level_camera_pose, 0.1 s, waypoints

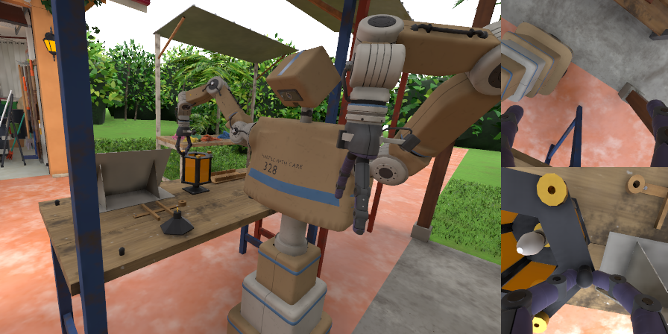R -352 274 1311, 0 100 2, -57 2 -82, 11, tips 0 -14 145, 0 13 145. L 189 156 401, 0 100 0, -15 0 -99, 126, tips 0 75 146, 0 -74 147. Base. Camera 515, 2 24 97, 100 -9 0
R412569578500600502443502418011t500500500i500500500 L547539350500600500485500401126t500500500i500500500 B500500500

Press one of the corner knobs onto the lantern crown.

R412568578500600502443502418001t500527485i500461474 L547539350501600500484500401126t500501500 B500500499
